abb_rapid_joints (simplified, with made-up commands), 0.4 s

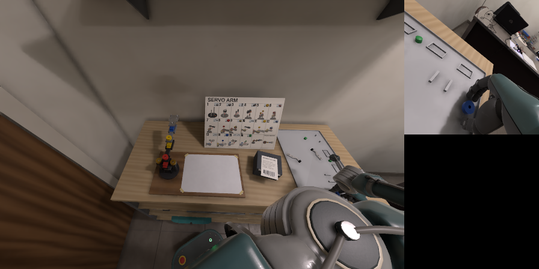R joints 89 127 -137 90 40 -51 122, -19 -689 22, 0 0 -100, -54 -84 0, 36, tips 15 21 124, 24 72 126, 6 72 125, -10 40 66, -21 39 60. Torso joints 770. Base. Head -29 50. Camera 116 -44 687, 56 -31 -77, -49 -87 0
MoveAbsJ [89.1,126.8,-137.5,90.3,40.2,-51.4,121.7], v10, fine, tool0;
g_MoveTo 36.3;
Set_thumb [14.8,21.1,124.4];
Set_index [24.0,72.3,125.8];
Set_middle [6.4,72.4,125.2];
Set_ring [-9.8,40.0,66.2];
Set_little [-21.3,39.2,59.6];
Set_torso [769.7];
Set_base [0.0,0.0,0.0];
Set_head [-29.1,49.9];

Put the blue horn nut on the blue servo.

g_MoveTo 5.1;
Set_thumb [14.9,32.4,124.4];
Set_index [24.0,59.3,125.8];
Set_middle [6.4,60.5,125.2];
Set_ring [-9.8,40.0,66.4];
Set_little [-21.3,39.2,59.8];
Set_base [0.0,0.1,0.0];
Set_head [-29.0,50.0];
